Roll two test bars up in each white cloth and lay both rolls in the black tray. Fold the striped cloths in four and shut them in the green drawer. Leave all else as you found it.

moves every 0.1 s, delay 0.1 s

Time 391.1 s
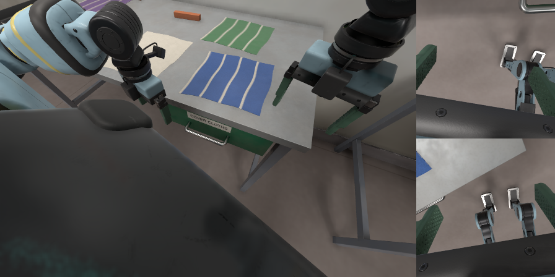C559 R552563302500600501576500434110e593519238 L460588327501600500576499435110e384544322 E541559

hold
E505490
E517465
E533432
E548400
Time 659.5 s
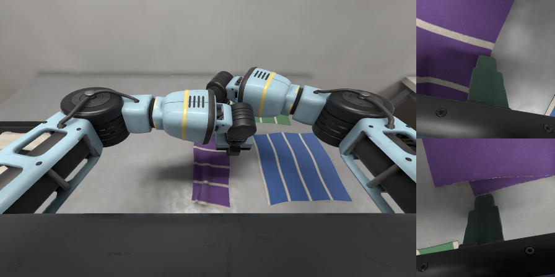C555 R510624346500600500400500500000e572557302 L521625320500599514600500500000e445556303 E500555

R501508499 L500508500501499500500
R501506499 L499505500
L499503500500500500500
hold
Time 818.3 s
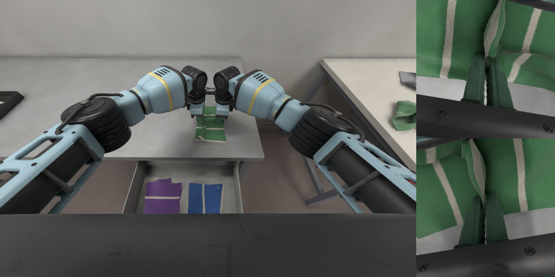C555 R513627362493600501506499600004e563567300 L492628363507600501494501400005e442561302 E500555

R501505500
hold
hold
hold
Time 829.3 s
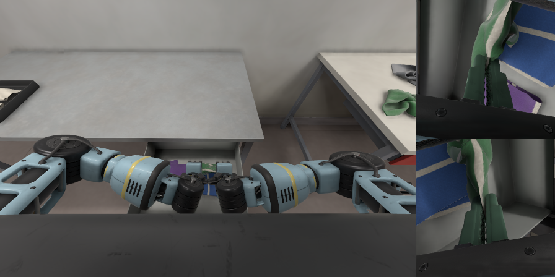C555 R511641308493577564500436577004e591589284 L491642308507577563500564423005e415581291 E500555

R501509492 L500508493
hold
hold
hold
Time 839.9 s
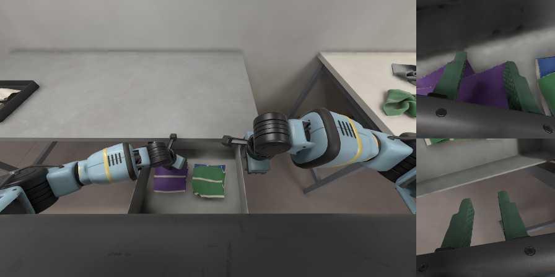C555 R534615305501598517501483598030e609570284 L468661329518592534589499455045e393589274 E500555

hold
L500501500
L500502500
L500503500
L500502500
L500502500
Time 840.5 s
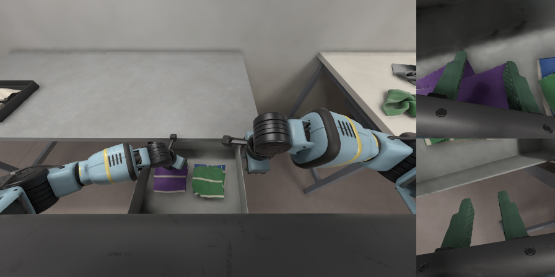C555 R534615305501598517501483598030e609570284 L468662329518592534589499455045e393589274 E500555

L501502500
L501502500
L500502500
L500503500
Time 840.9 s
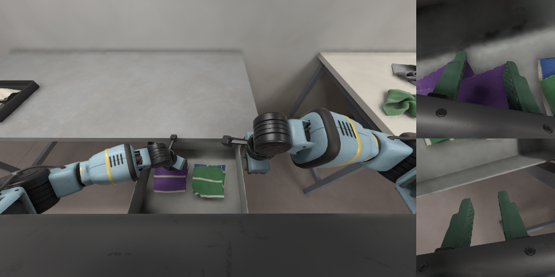C555 R534615305501598517501483598030e609570284 L468663329518592534589499455045e394590274 E500555

hold
L500502500
L500502500
L500503500
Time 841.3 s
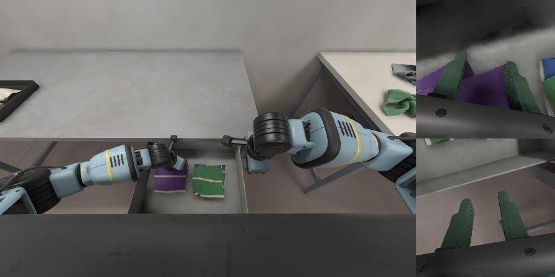C555 R534615305501598517501483598030e609570284 L468664329518592534589499455045e394590273 E500555

L500503500
L500500500
hold
hold
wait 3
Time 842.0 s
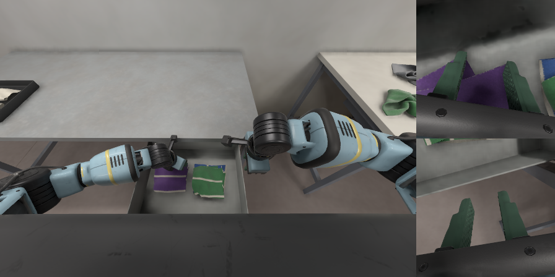C555 R534615305501598517501483598030e609570284 L468664329518592534589499455045e394590273 E500555

L500501500
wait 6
L500502500500500499500
L500502500500500498500
hold
L500503500
L500503500499500500500
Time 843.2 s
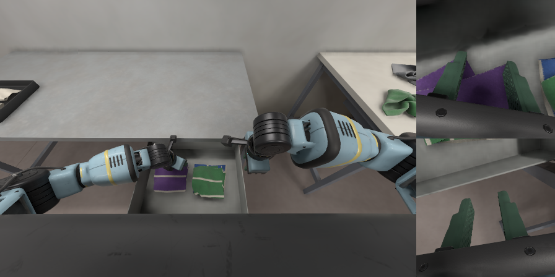C555 R534615306501598517501483598030e609570284 L468664329519592535589498455045e394590273 E500555

hold
hold
hold
L500503499500500500494
L501503499
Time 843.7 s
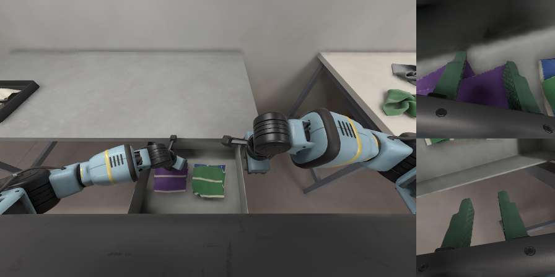C555 R534615306501598517501483598030e609570284 L468664329519592534589498455045e394590273 E500555

L502503499499500500494
L503503498
L503503498500500500496
L503503498
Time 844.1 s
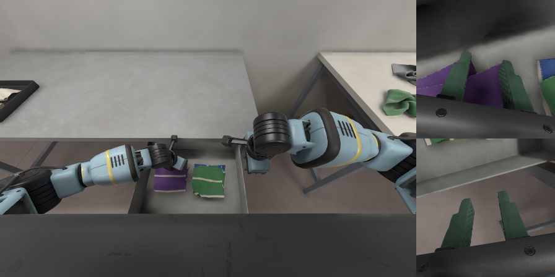C555 R534615305501598517501483598030e609570284 L469664329519592534589499455031e394590273 E500555

L502502497499500499495
L503502497
L503503498499500500495
L503503498
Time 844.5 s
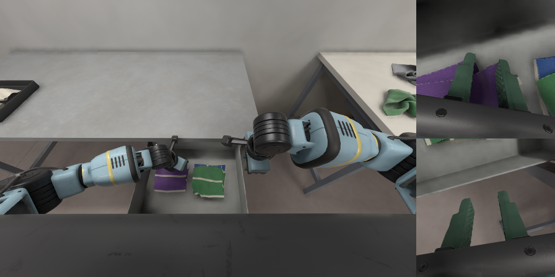C555 R534615305501598517501483598030e609570284 L470664328519592534589498455021e394591273 E500555

L502502498500500500496
L503502498
L503502498500500500495
L503502498
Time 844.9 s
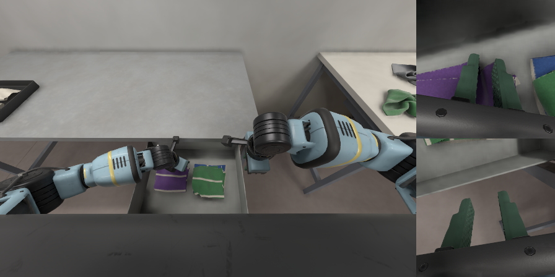C555 R534615305501598517501483598030e609570284 L471664328519592534589499455013e395591273 E500555

L502502498499500500497
L502502498
L502502498
hold
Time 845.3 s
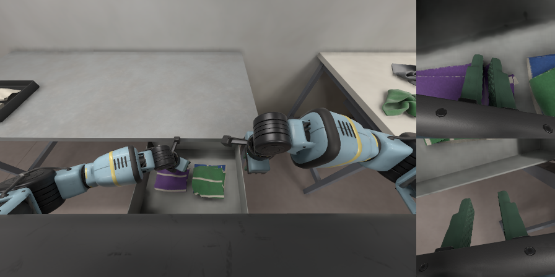C555 R534615305501598517501483598030e609570284 L471664327519592534589499455009e396592274 E500555

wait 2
L500501499
L500498498500500500503
L499492497
L498486496500500500506
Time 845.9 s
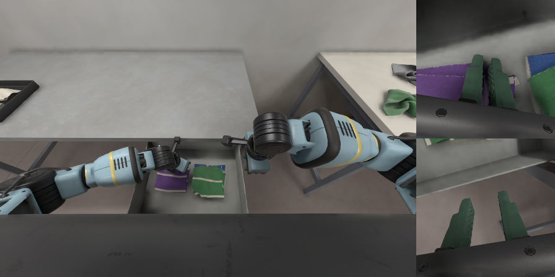C555 R534615305501598517501483598030e609570284 L472663326519592534589499455009e396592273 E500555

L496480493
L494476490500500500503
L493472489
L493471488e484485499
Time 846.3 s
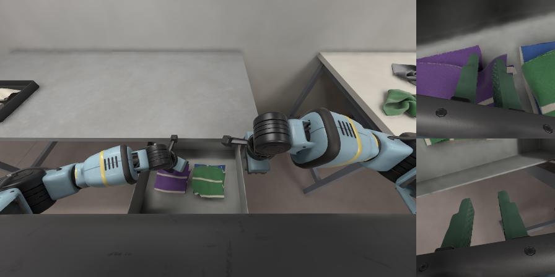C555 R534615305501598517501483598030e609570284 L470655323519592534589499455018e391589272 E500555

L491472488500502501500
L488474489500504502504
L484478492499507504500
L481483494499511506500
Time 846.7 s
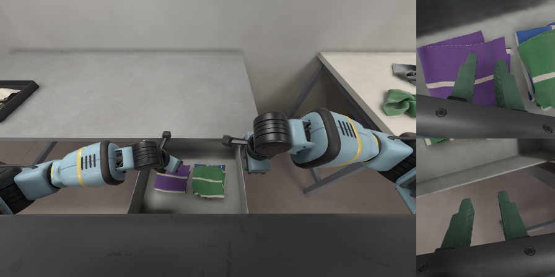C555 R534615305501598517501483598030e609570284 L466643318519592534588500452022e385582271 E500555

L478485495500513508500
L477486495500514508503
L477486495499514508500
L477486496499514508500
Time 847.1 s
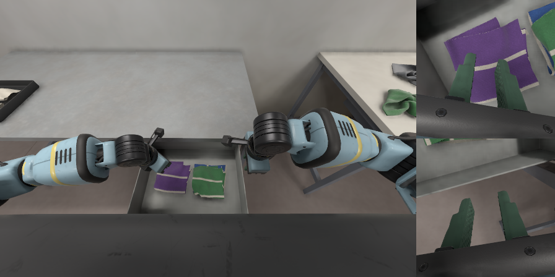C555 R534615305501598517501483598030e609570284 L457635316515594531577508437025e378575270 E500555

L476486496499514508500
L477486495499514508500
L477486496498513508500
L477486496498514507504
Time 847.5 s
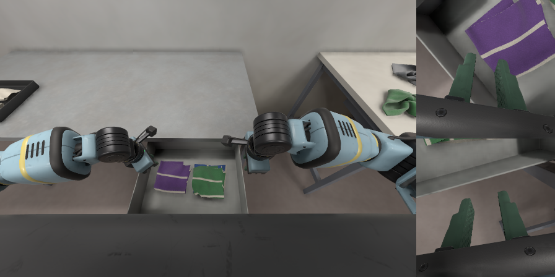C555 R534615305501598517501483598030e609570284 L446629314509596527561516422025e372567266 E500555

L476486496498514507500e488481491
L476486496498514507505
L478486496498513507500
L480487496498512506500
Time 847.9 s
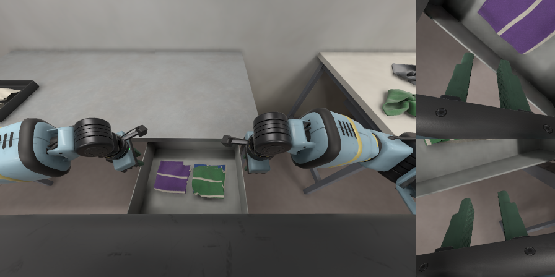C555 R534615305501599517501483599030e609570284 L436623312504597523541519411030e367559262 E500555

L485490497498509505500
L490494498499506503500
L495497499
hold
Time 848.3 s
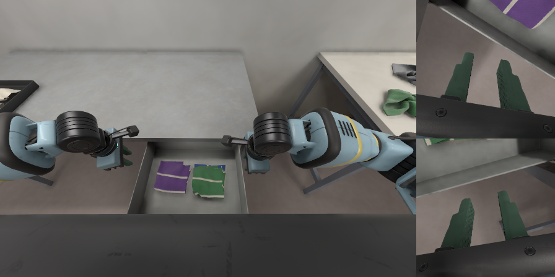C555 R534615305501598517501483598030e609570284 L429618311500598520526520405030e364556259 E500555

hold
L503502501500499499500
L506504502500497499500
L512506503501494497500
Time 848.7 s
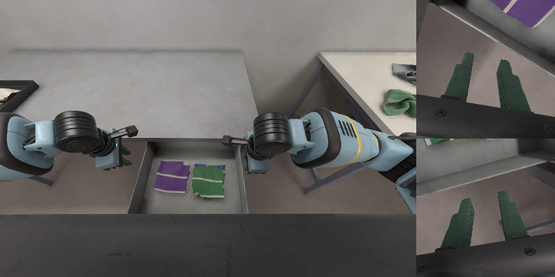C555 R534615305501598517501483598030e609570284 L430619311501598520527519406030e364556259 E500555

L517508503501491495500
L522511504502488494500
L524512505502487494500
L526513505501487493500
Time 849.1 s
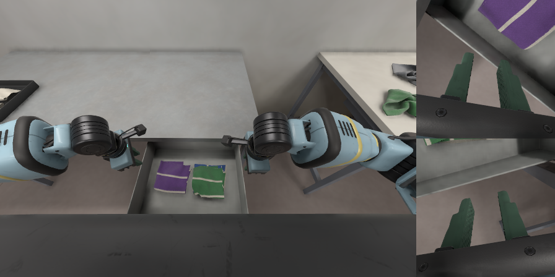C555 R534615305501598517501483598030e609570284 L438623313505597523542519411030e367560263 E500555

L526513505501486492500
L526513505501486492500
L526512505501487493503e513513511
L526512505501487493500e515513511
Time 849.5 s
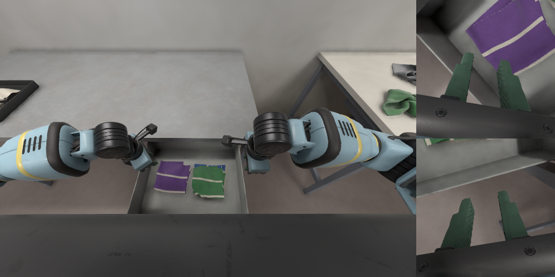C555 R534615305501598517501483598030e609570284 L449628315511596525561514422030e373567268 E500555

L526513505501486492500e515516509
L526513505501487492500
L525513505501487492500
L523514506500488493500
